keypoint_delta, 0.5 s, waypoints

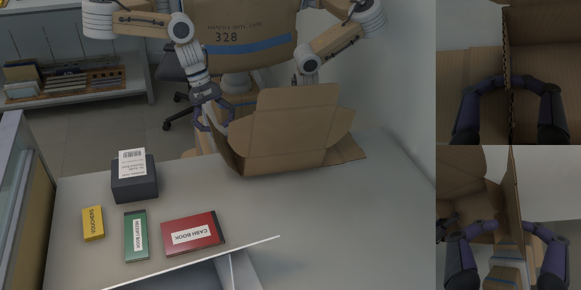R -12 709 846, 32 90 -30, -94 33 -1, 31, tips 0 -24 130, 0 24 131. L 288 827 863, 12 80 -58, -98 -1 -21, 0, tips 0 9 129, 0 -5 131. Base. Camera 832, -1 67 74, 100 2 0

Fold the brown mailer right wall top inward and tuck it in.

R574490496524488520537493503t500500500i500497499 L500505500501499500501499499t500482486i500527477 B500500500
